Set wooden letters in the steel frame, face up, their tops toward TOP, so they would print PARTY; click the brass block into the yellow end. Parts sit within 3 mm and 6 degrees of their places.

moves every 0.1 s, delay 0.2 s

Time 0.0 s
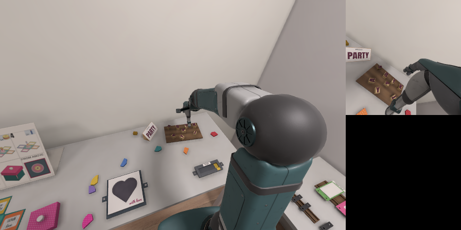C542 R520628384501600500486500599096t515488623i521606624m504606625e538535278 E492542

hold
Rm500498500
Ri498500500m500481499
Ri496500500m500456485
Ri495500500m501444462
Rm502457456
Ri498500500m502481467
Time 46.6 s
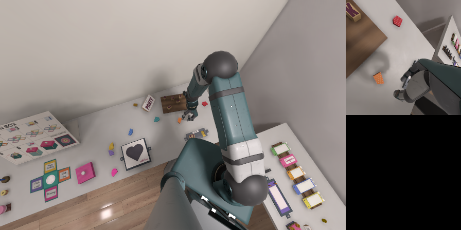C569 R521718328448576462581559507017t515524624i516569625m507544574e534577313 E531569

R475500535510452511500
R475500534510451509500
R474499533511451507500
R474499533511451506500
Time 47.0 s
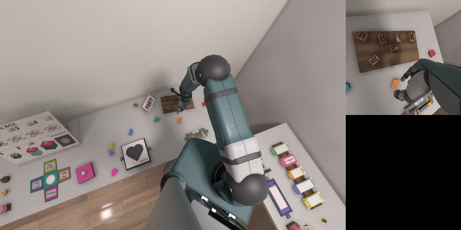C569 R511718342470576442545565561017t515524624i516569625m507544574e530582313 E531569

R473499532512450504500
R473499531512450502500
R472498530513450501500
R473499528513451499500
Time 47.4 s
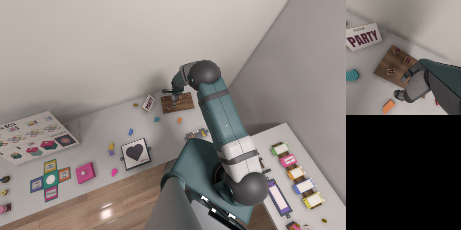C569 R501718356507584446486554583017t515524624i516569625m507544574e524587313 E531569

R473500527514451498500
R475503526515453496500
R477506525515455495500
R482515519513464495500
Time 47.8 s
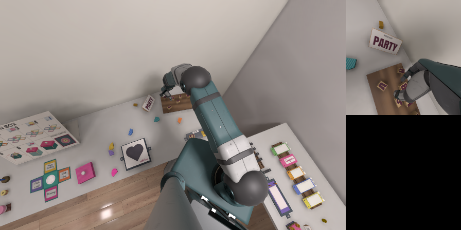C569 R491719369537591480434541563017t515524624i516569625m507544574e518592312 E531569

R487521513509475496500
R494519506505487498500
R498513502
R499506500501499500500
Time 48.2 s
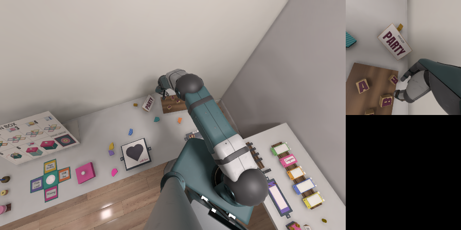C569 R486725376544589508416538538017t515524624i516569625m507544574e515601311 E531569

hold
hold
hold
R499502499
R498506499
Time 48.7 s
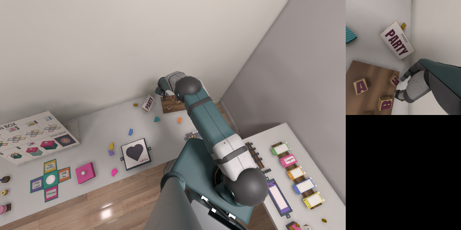C569 R486727377544589510415538538017t515524624i516569625m507544574e515603311 E531569

R497513498
R497518499t500505500i500496500
R498516499
R499510499i500496500
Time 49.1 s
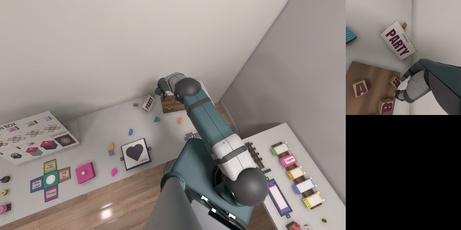C569 R485731376544589509415538538017t515525624i516569625m507544574e515608311 E531569

R499504500t500504500i500496500
Rt500504500i500496500
R500500500t500499500i500495500
Rt500502499i500498499
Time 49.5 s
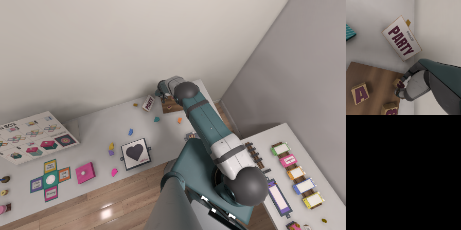C569 R484735376544589509415538538010t515529624i516565625m507544574e514611311 E531569

Rt500507498i500494498m500500498
Rt501512497i501492497m500500497
R501499500
R501495500i501491497m500500497
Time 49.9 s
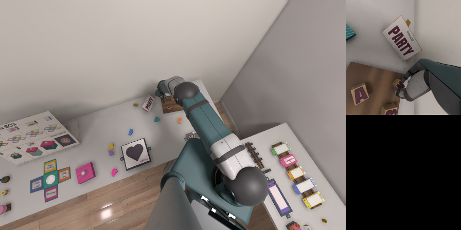C569 R484735376544589509415538538008t515530624i515563625m507544573e514611311 E531569

R500488500500499500500m500500497
R501475498m500500497
R503464495500499500500m500500497
R511465485501495498500
